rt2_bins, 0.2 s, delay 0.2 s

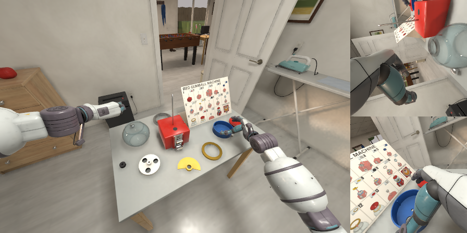R 778 -350 814, 57 60 -57, 74 -67 3, 119, tips 21 -29 143, 30 145 144, 6 146 145. L 720 327 1004, 84 32 -44, -37 93 -2, 34, tips 21 -21 153, 22 -95 155, 9 -54 93. Base. Head 0 41. Camera 227 1 1378, 75 0 -66, 0 -100 0

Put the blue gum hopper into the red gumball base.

0 129 129 125 128 128 128 0 128 128 128 128 128 128 128 128 128 128 128 128 128 128 128 182 128 128 128 128 128 128 128 128 128 128 128 128 128 128
